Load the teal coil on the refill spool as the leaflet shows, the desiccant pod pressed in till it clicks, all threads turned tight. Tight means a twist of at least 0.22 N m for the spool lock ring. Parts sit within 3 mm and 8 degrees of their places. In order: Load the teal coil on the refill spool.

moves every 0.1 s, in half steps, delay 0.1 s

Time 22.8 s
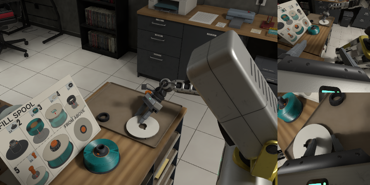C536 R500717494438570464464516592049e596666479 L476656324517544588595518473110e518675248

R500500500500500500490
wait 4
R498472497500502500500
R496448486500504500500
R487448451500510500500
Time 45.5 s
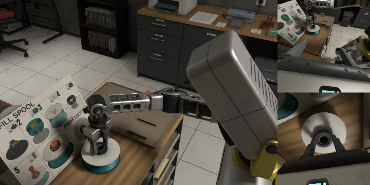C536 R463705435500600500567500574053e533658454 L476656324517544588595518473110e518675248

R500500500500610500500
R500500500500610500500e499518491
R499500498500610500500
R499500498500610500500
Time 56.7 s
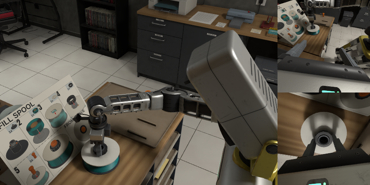C536 R464706435500600500511500599054e533657454 L476656324517544588595518473110e518675248

R498500501500600500500
R500500500500592500500
R500502500500578500500
R500504500500560500500
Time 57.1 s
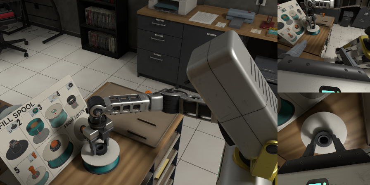C536 R463707435500600500575500567054e533658453 L476656324517544588595518473110e518675248

R501508502500546500500
R501512502500540500500
R501516502500538500500e502518496
R501516502500542500500
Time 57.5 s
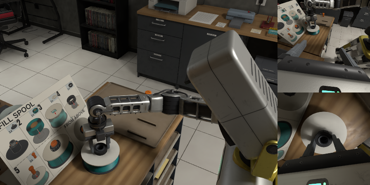C536 R463707435500600500594500533054e533659453 L476655323517544588595518473110e518675248

R501516502500544500500
R501516502500542500500
R501516502500538500500
R503516501500534500500
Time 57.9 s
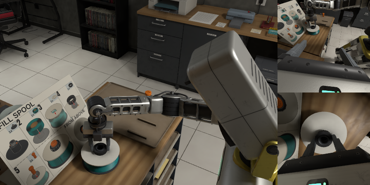C536 R463707435500600500600500502054e532661452 L476655323517544588595518473110e518675248

R503516501500528500500
R500516500500518500500
R500516500500510500500
R500516500500506500500
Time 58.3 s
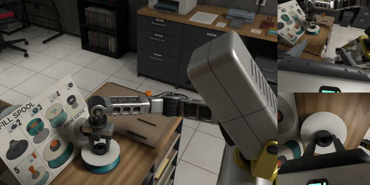C536 R464707435500600500599500483054e533662452 L476655323517544588595518473110e518675248

hold
hold
R500508500
R500502500500500500512
R500500500
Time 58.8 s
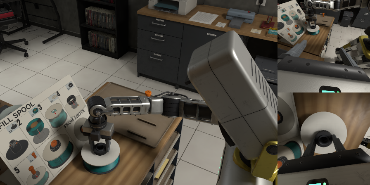C536 R464707435500600500598500481054e533662452 L476655323517544588595518473110e518675248

R500494500
R503474505503500501500
R509458518504496502500
R525466553509488503500
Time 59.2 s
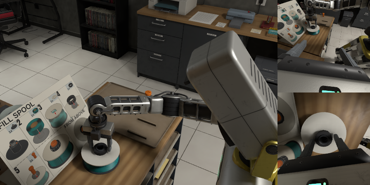C536 R464705436500600501598500481066e533661453 L476655324517544588595518473110e518675248

R541486588517480503497
R549498609522474505500
R553500614523474506500
R554500613523474506500
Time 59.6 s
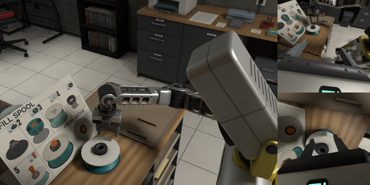C536 R472700452496599512600505495063e542659464 L476655324517544588595518473110e518675248

R553498614525474505500
R553498614525474505500
R552498612522474505500
R552498612522474505500
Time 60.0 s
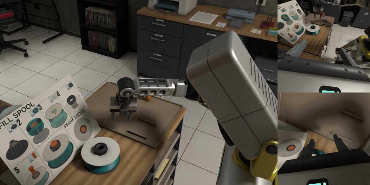C536 R483699477487595528598509516063e561657476 L476655324517544588595518473110e518675248

R552496612523474506497
R552496612523472506500
R552496612523472506500
R552496612523474506500
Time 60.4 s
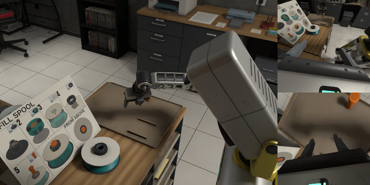C536 R495699502476588540592508538063e580654482 L476655324517544588595518473110e518675248

R551494610523474506500
R549494604523474506496
R546496596522478507500
R536498577516482506500
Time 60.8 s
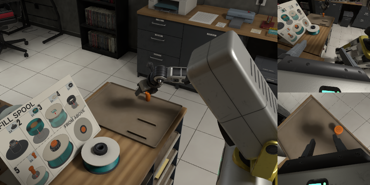C536 R506698526463579549582503556059e596650483 L476655324517544588595518473110e518675248

R525498553511488502500
R513498527506494501500
R505500511503496501500
R502500503
